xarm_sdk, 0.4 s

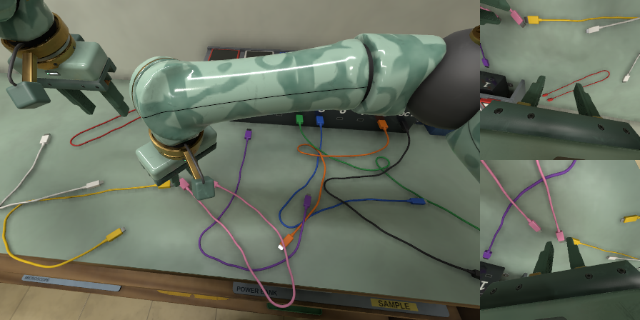R 434 139 879, 17 19 -97, -75 66 0, 26. L 503 282 971, 26 0 -97, 0 100 0, 55. Base. Head 6 52. Camera 204 8 1229, 62 6 -78, 10 -100 0
right.set_servo_cartesian([433.6, 139.4, 879.2, -179.8, 14.6, -131.3])
right.set_gripper_position(199)
left.set_servo_cartesian([503.1, 282.0, 971.3, -179.9, 15.0, -179.8])
left.set_gripper_position(423)
base.move(0.0, 0.0, 0.0)
head.move(5.6, 51.6)

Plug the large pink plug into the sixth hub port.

right.set_servo_cartesian([434.8, 140.6, 876.5, -180.0, 14.9, -131.3])
left.set_servo_cartesian([503.1, 281.7, 971.1, -179.9, 15.0, -179.8])
base.move(0.0, 0.1, 0.0)
head.move(5.8, 51.6)
